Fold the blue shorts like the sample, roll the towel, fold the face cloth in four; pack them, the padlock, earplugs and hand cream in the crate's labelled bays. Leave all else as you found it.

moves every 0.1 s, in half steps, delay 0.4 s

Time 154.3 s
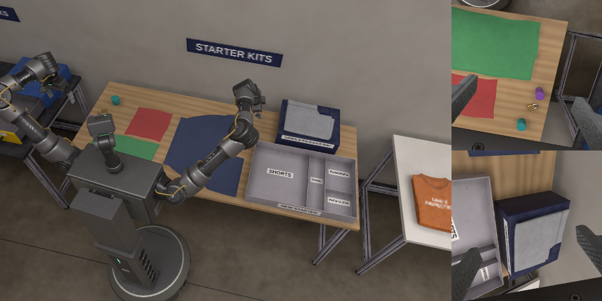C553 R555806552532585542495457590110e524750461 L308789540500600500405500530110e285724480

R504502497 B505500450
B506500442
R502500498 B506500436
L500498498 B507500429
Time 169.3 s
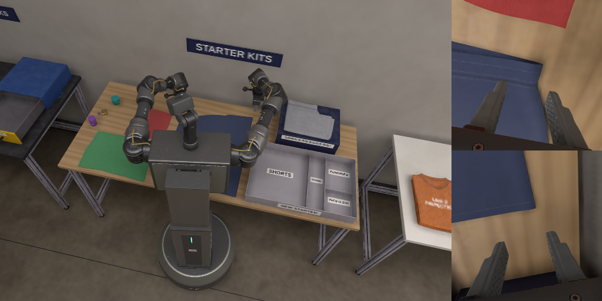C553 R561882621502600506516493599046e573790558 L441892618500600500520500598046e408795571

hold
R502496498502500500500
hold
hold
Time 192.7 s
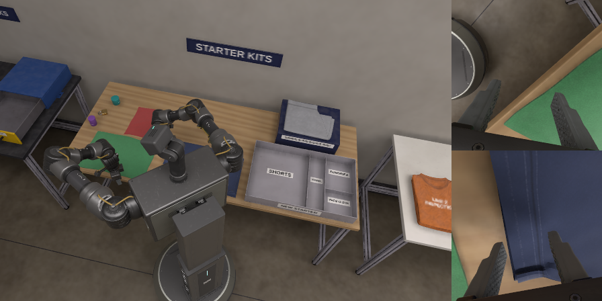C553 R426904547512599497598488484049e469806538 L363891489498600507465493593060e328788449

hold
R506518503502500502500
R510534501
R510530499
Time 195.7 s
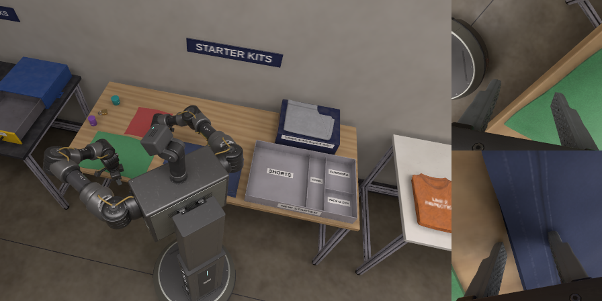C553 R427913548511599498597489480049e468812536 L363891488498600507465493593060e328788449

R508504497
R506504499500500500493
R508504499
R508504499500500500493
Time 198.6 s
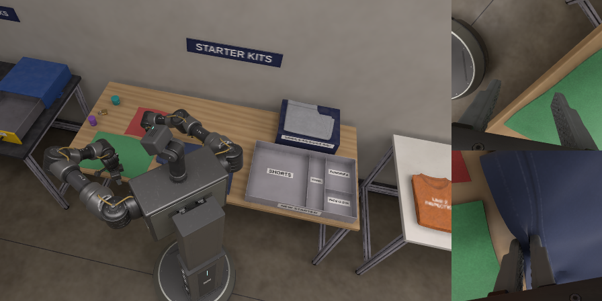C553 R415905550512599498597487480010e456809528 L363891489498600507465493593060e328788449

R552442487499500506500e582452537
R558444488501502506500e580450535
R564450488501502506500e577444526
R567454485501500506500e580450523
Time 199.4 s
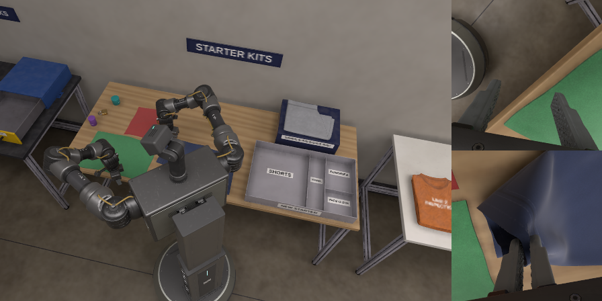C553 R433880546504600500598497479009e485784547 L363891489498600507465493593060e328788449

R573474484501500508500
R573478484501500506500
R573480484501500506500
R573482484501500508500
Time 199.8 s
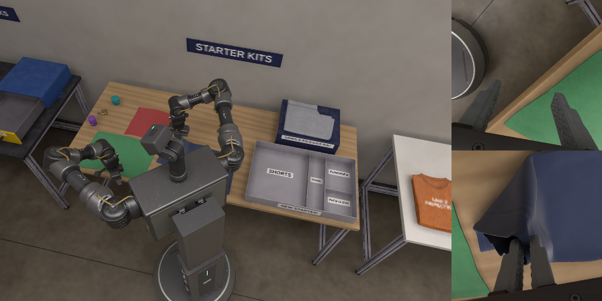C553 R449871543497600501598504479009e508777551 L363891489498600507465493593060e328788449

R573482484501500508500
R571484485501500508500e592494478
R546490490
hold
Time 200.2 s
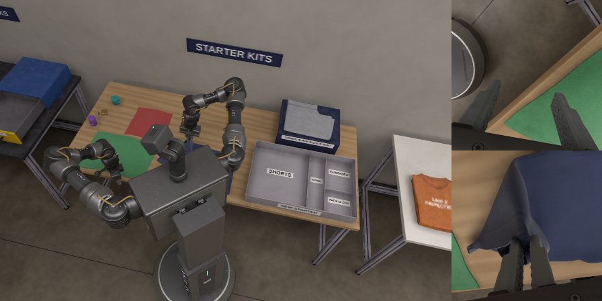C553 R464867540491600502597509479009e527776550 L363891489498600507465493593060e328788449

hold
hold
hold
R502500498
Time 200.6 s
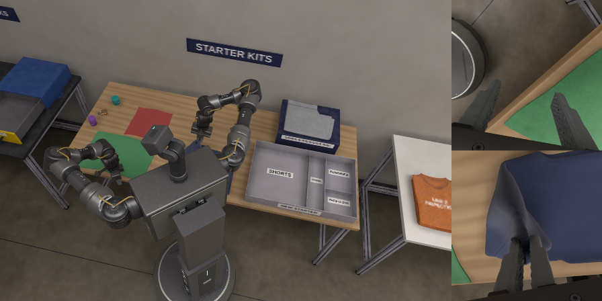C553 R475864537486599503597514479009e540775547 L363891489498600507465493593060e328788449

hold
hold
hold
hold
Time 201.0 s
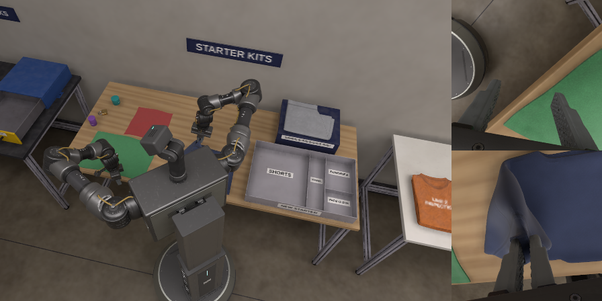C553 R475864538487599503597514479009e540775547 L363891489498600507465493593060e328788449

hold
hold
R479506505500500498500
R458512509501500494500
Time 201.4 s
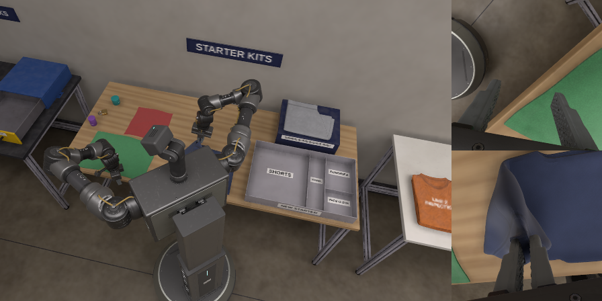C553 R475864537487599503597514479009e540775547 L363891489498600507465493593060e328788449

R444516511499500492500
R442516512499500494500
R444516513499500494500
R448516509499500494500
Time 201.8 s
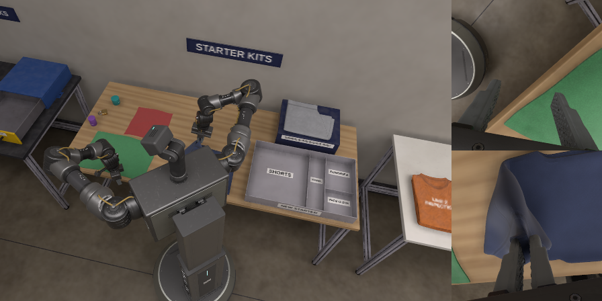C553 R474865538487599503597513479009e538775547 L363891489498600507465493593060e328788449

R450518510499500494500
R448520511
R448522511499498494500
R450522511499500494500
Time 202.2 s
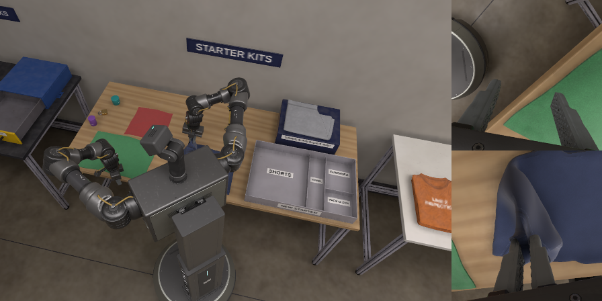C553 R461869540493600502598507479009e519777551 L363891489498600507465493593060e328788449

R450524510499500494500
R452528510501500494500e434514493
R454528510501500494500e431512489
R454532510499500494500
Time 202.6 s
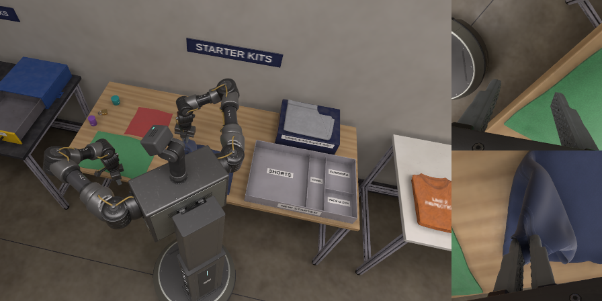C553 R451873542497600500598503480009e506779551 L363891489498600507465493593060e328788449

R457534508499500494500
R456536510499500494500
R458538509499500494500
R460540509501500494500
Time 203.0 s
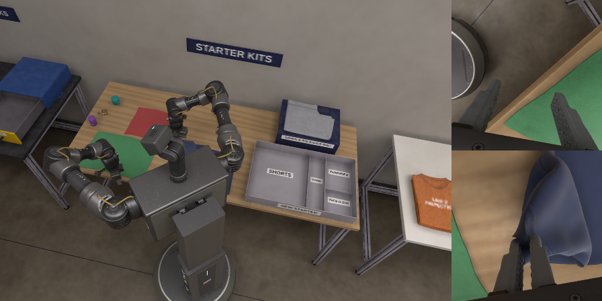C553 R442878544501600500598499479009e495781549 L363891489498600507465493593060e328788449

R463540507501500494500
R465542507501500494500
R467546506499500496500
R469546508500500498500
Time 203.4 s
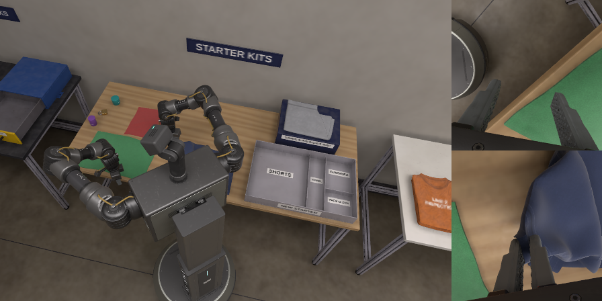C553 R433885546506600498598494479009e482787546 L363891489498600507465493593060e328788449

R469548506500500498500
R471548506
R471550506
R475548507500500498500
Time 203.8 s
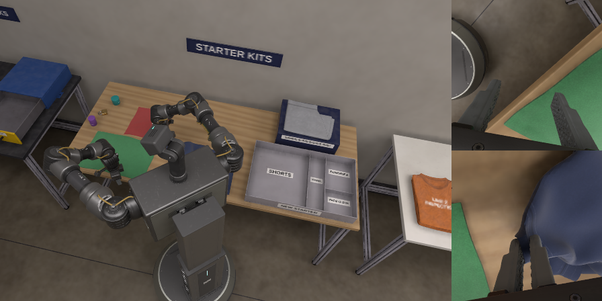C553 R425895548510599498597489479009e468796539 L363891489498600507465493593060e328788449

R483530504
hold
hold
hold
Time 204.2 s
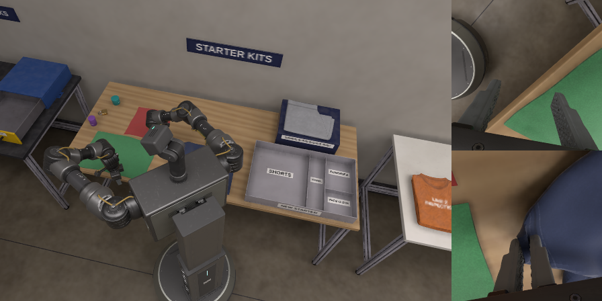C553 R420904549511599498597488479009e461803533 L363891489498600507465493593060e328788449

hold
hold
L530502530497506494486
L560502563496512487500
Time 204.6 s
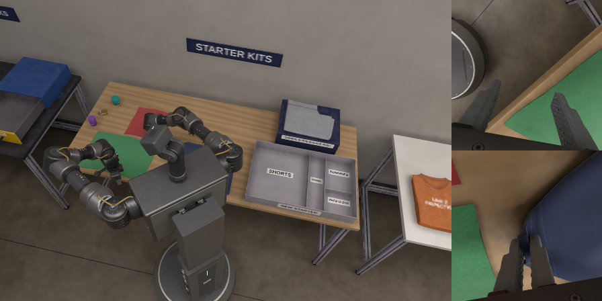C553 R418908549512599498597488479009e457807529 L363891489498600507465493593060e328788449

L578502581494516485500
L578502583494516485500
L578502579494516483500e570510562
L576502579494516483500
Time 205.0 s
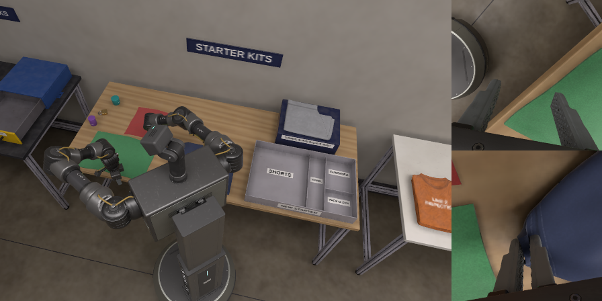C553 R418908549512599498597488479009e457807529 L364891490499600506466494594059e329788450

L575502577494516485500
L571502574494514485500
L546502549497510490500
L517500520501504496500
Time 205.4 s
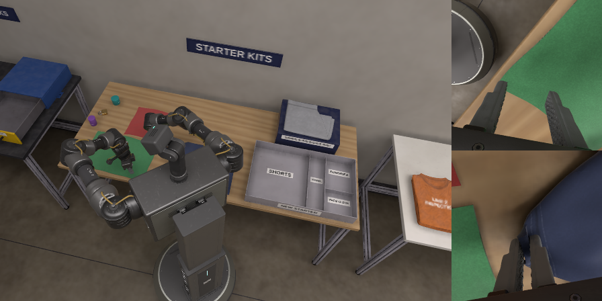C553 R418908550512599498597488479009e457807529 L380892507511599501476502597046e342791463

L500500500
hold
hold
hold
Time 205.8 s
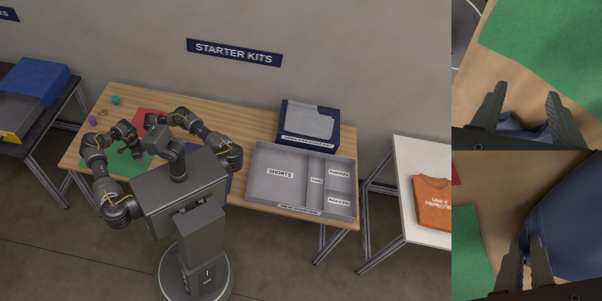C553 R418908550512599498597488479009e457807529 L394892521520598495487508599046e358794474

R496502503500500502518 L495500493500514500504
R488500502500500502540 L490500487500528498500
R484496500 L484498482500536498500
R488490500 L484498482500536498500
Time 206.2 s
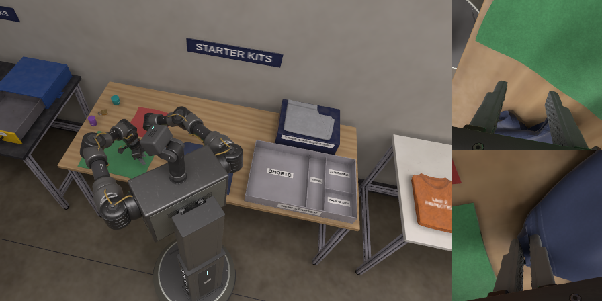C553 R417908549512599498597488479009e457807529 L393892521521598496487507599046e358794474

R496480501 L486498482500536498500
R500470502 L488498484500536498500
R509458495500500502500 L488498484500534498500
R514450486 L486498484500534498500
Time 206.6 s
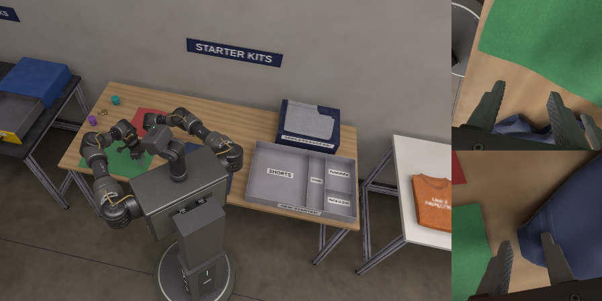C553 R415908550511599497597488480048e455807528 L391892519520598492506507600050e358792474

R517444482501500504500 L486500484500536498500
R517446478501500504500 L488500484500536498500
R520454474497498504500 L488498484500536498500
R518460470496498503500e535464523 L486498484500536500500
